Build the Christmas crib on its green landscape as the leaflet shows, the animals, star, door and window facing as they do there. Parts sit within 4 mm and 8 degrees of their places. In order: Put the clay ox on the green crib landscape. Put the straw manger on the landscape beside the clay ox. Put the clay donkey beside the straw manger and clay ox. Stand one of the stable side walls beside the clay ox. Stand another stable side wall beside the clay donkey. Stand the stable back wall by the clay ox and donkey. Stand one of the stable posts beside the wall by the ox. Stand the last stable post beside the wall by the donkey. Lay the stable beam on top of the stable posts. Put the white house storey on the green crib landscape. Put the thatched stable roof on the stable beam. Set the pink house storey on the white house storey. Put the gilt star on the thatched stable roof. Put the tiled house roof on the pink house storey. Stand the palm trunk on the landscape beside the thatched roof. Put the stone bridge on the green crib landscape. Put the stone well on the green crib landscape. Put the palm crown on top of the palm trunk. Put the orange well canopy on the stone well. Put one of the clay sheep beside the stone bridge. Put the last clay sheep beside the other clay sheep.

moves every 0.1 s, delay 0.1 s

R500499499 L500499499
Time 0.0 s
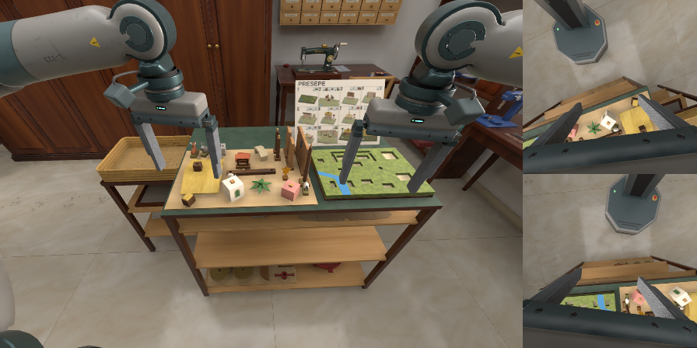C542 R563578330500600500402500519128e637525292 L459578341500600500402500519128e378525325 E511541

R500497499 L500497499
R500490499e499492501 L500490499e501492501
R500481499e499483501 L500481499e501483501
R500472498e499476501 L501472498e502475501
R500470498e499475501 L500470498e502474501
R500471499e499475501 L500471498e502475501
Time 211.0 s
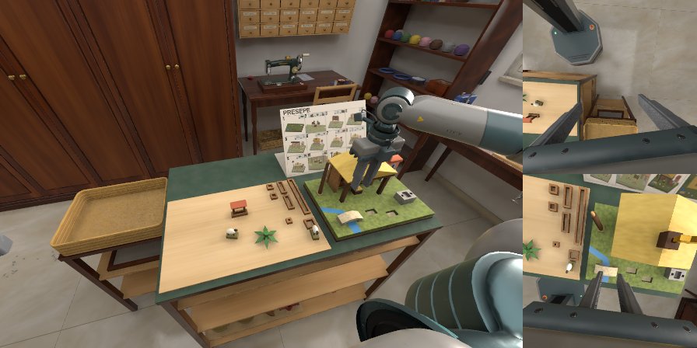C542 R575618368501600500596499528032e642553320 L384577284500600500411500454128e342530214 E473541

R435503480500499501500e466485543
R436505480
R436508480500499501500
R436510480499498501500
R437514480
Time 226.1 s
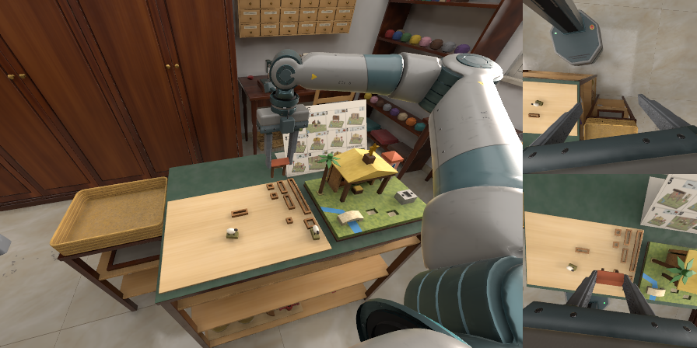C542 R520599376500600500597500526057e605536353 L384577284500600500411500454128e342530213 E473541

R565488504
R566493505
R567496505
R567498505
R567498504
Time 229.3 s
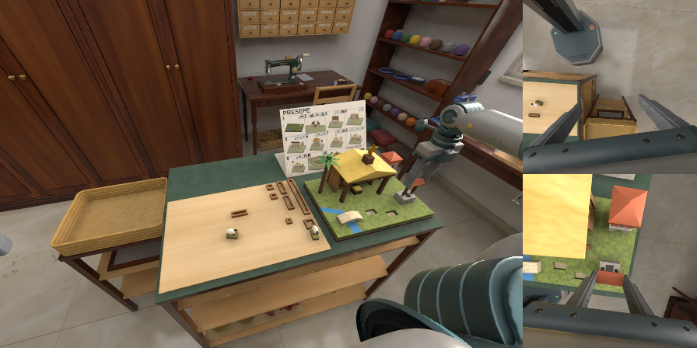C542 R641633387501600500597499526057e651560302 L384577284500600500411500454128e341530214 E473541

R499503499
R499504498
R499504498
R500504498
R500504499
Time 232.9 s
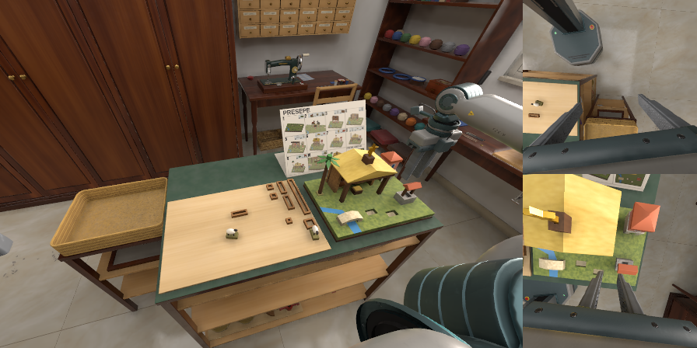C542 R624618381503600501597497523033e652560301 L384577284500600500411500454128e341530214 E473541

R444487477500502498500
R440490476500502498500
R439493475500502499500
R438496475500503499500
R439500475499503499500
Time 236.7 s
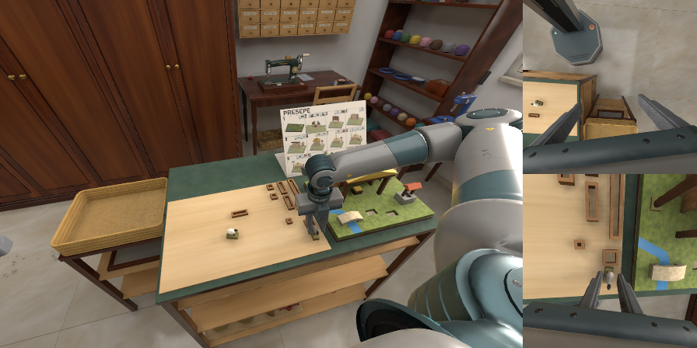C542 R548654351513599501598487513033e619558345 L384577284500600500411500454128e342530213 E473541

hold
hold
R500499499
R500499499500500500476
hold
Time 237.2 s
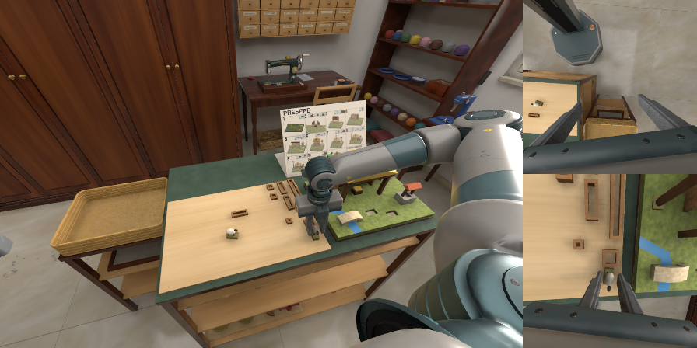C542 R548655351512599501598488513032e619558345 L384577284500600500411500454128e342530213 E473541

hold
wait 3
R502487500
R504476501501497501500
R511466503500491501500e516486488
R519465505500484500500
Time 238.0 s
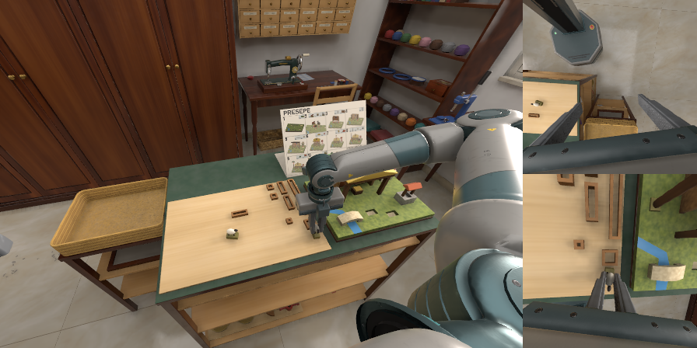C542 R549650351512599502598488515017e622556342 L384577284500600500411500454128e342530213 E473541

R524470507500480499500
R526477508500478499500
R526485509500477499500
R526489510500477500500
R526493510500477500500
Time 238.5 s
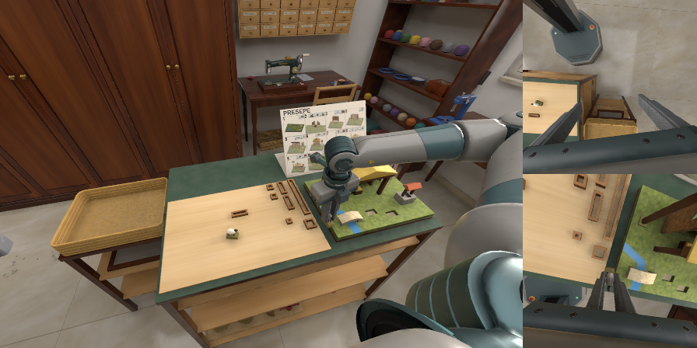C542 R559640355511599505589488544017e633553332 L384577284500600500411500454128e342530213 E473541

R526496509500477500500
R526498509500477499500
R526499509501478499500
R526499509501478499500
R526499508500478500500
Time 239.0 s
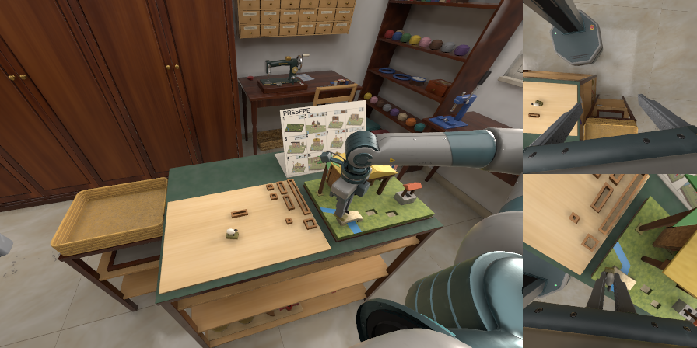C542 R570638360509599508569488572017e642555321 L384577284500600500411500454128e342530214 E473541

R525499508500477500500
R525499509500477500500
R526499509501477500500
R526499509501477500500e511507476
R526499508501477499500e511508477
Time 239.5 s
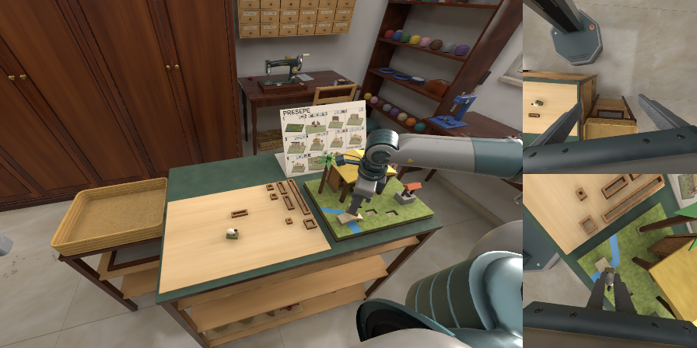C542 R581638364505599511540488591017e648557309 L384577284500600500411500454128e342530214 E473541

R525498508500477499500
R525498508500477499500
R525499508500478500500
R525500508500478500500
R525502508500477500500
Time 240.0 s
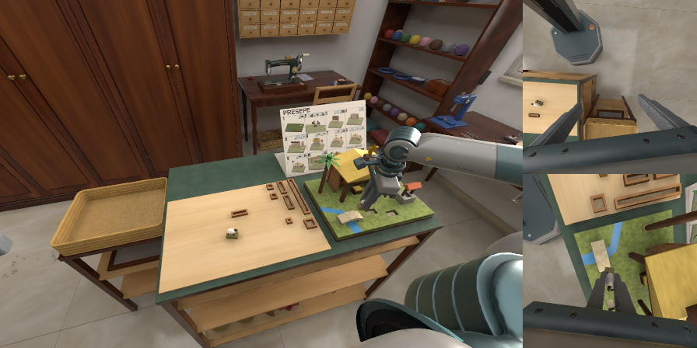C542 R592638368502599512507488599017e652559301 L384577284500600500411500454128e342530214 E473541

R525508508500477499500
R524515508501479499500
R518522506501484500500
R512524504501490500500e500503499
R506518501500495500500
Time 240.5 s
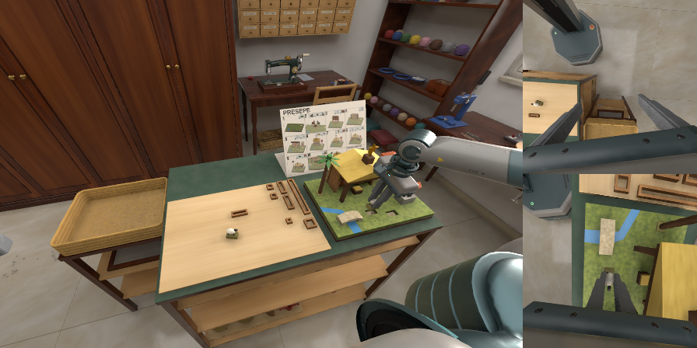C542 R602644372498599512477488596017e653560297 L384577284500600500411500454128e342530214 E473541

hold
hold
hold
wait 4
R499500498
R499501498500499500500
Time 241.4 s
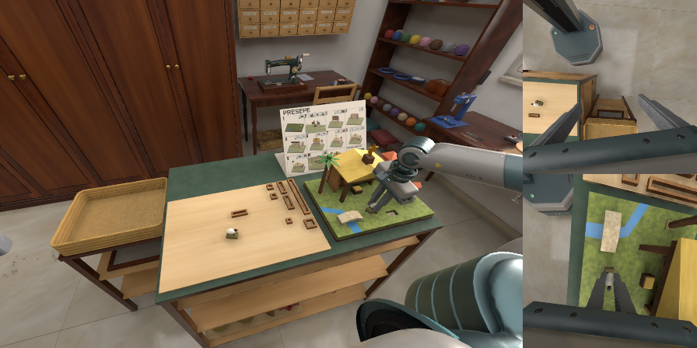C542 R603648372498599512474488596017e653560297 L384577284500600500411500454128e342530214 E473541

R500503499
R500503499
R500503499
R500504499
R500505499
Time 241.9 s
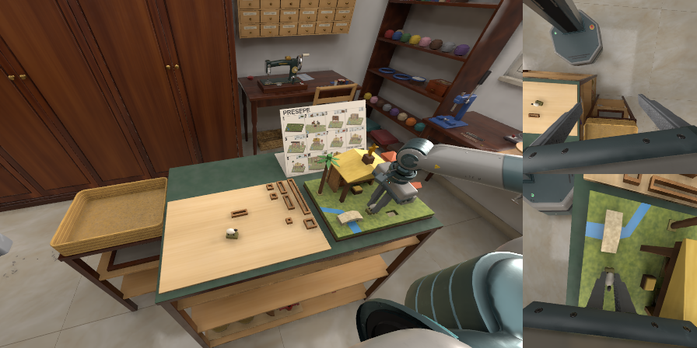C542 R603650372498599512473488596017e653560298 L384577284500600500411500454128e342530214 E473541

R500506499
R500505499
R500504499
hold
hold
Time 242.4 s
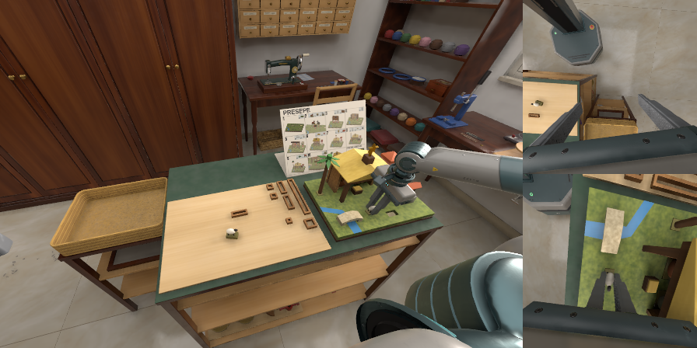C542 R603652372498599512473488596017e653560299 L384577284500600500411500454128e342530214 E473541

hold
R500499499500500500510
R500499499500500500509
hold
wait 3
R499488499
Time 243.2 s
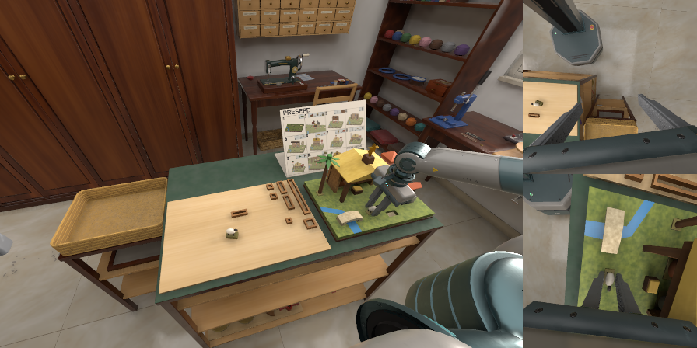C542 R603652372498599512473488596026e653560299 L384577284500600500411500454128e342530214 E473541

R495477498
R479471495500502500500
R461473492499503500500
R446479490499504500500
R439485489498505499507
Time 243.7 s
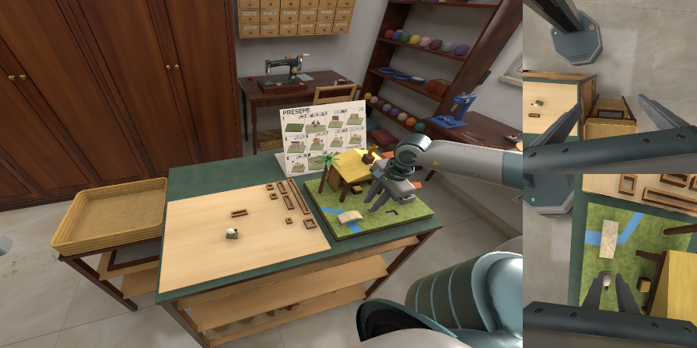C542 R594643371498599512476488596026e651558303 L384577284500600500411500454128e341530214 E473541

R436489488498505499500
R436491487498505500500
R436493487498505501500
R436494487498505501500e464488553 Le500501501
R436496487498505500500
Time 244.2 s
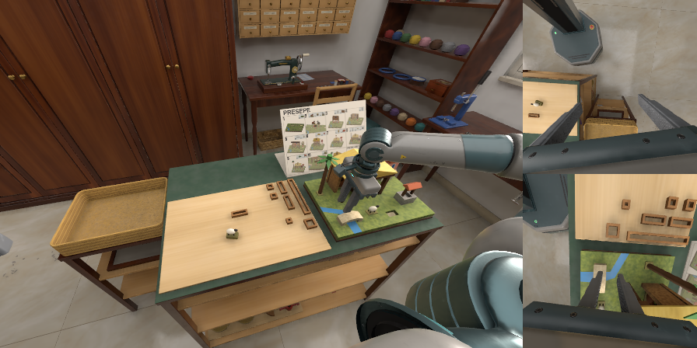C542 R567639366500600509483491598033e640555324 L384577284500600500411500454128e342530214 E473541

R436496487498505500500
R436497487498505500500
R435498487498504500500
R435499487498504501500e439491548
R435500487498505501500
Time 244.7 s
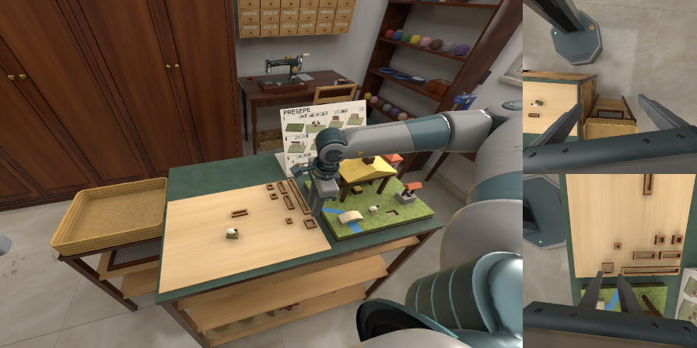C542 R539638360501600506490494599033e617550347 L384577284500600500411500454128e342530214 E473541

R436500487498505501500
R436501487498505501500
R436501488498505501500e431498531
R436503487498505501500 Le500502501
R435503488499505501500
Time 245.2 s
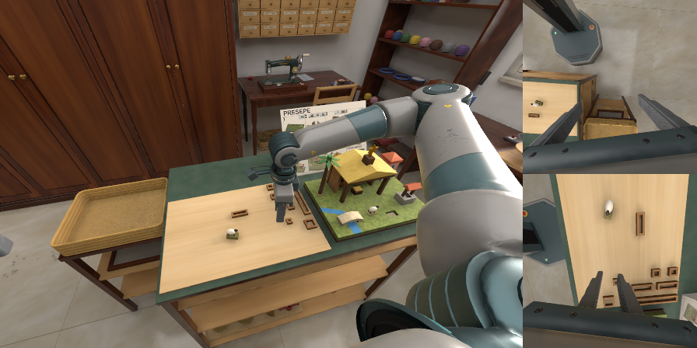C542 R511640355501600503498497600033e588549362 L384578284500600500411500454128e342530213 E473541

R436505487499505501500e432504518
R437505488499504501500 Le500501502
R441507488498504501500
R452510490499503501500
R464510493499503501500
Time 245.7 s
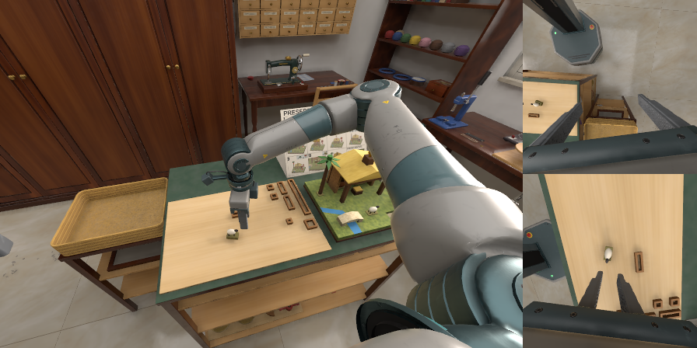C542 R483642350501600501505499600033e560551368 L384577284500600500411500454128e342530213 E473541

R480508496
hold
hold
hold
R501499499
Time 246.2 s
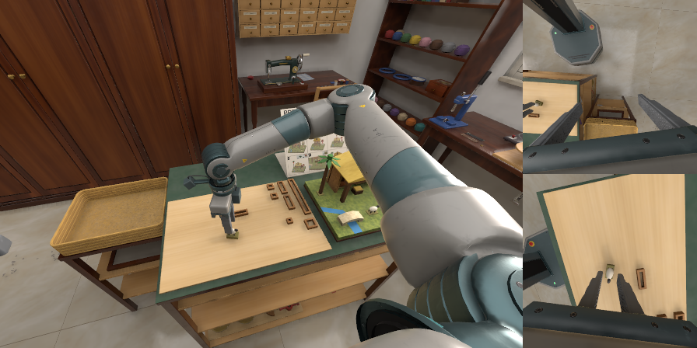C542 R476645349501600500507500600033e555553368 L384577284500600500411500454128e342530213 E473541

R501500499
R501507499
R502514500e497506500
R502520500
R502520500
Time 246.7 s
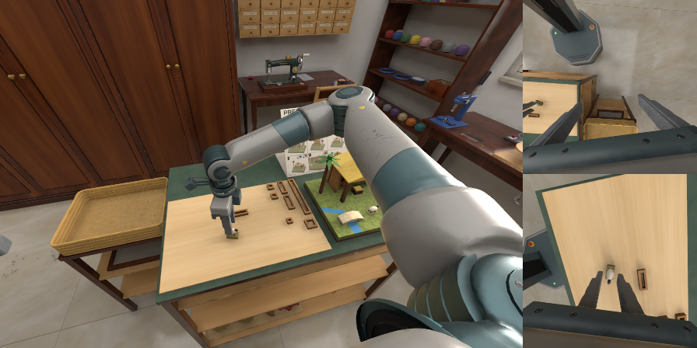C542 R476648349501600500507500600033e554555368 L384577284500600500411500454128e342530213 E473541

R502519499
R501515499
hold
R501503500
hold
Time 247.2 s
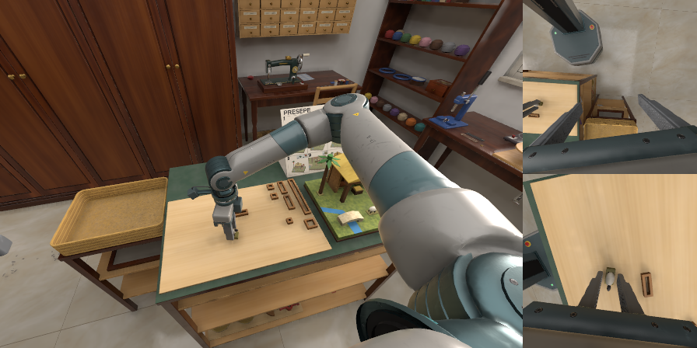C542 R476655349501600500507500600033e554559368 L384577284500600500411500454128e342530213 E473541

R501500499500500500476
hold
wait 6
R502500500
hold
hold
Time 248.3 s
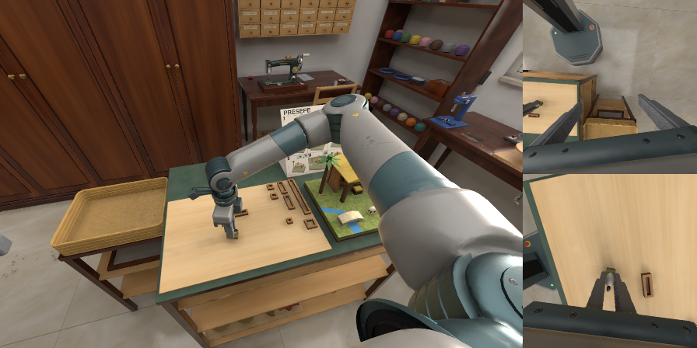C542 R476655349500600500507500600018e554559368 L384577284500600500411500454128e342530213 E473541

R506489501500503500500
R512479501500506500500
R523472503500512500500
R533473503500517500500
R541477505500521500500
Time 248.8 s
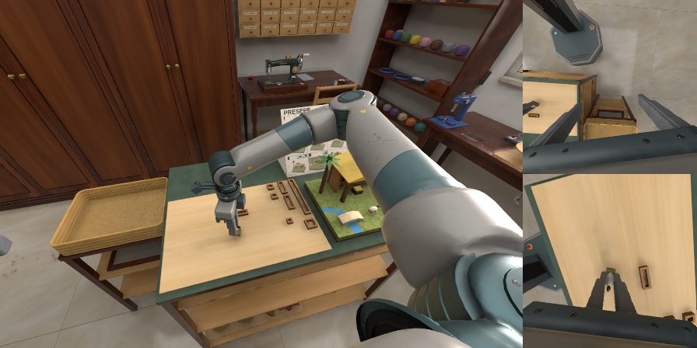C542 R481648350500600500516500599018e562555367 L384577284500600500411500454128e342530213 E473541

R544482505500523500500e546490494
R545486505500524500500e545491492 Le500501502
R544488505500524500500e545491490
R544490505500524499500
R544490506500524499500
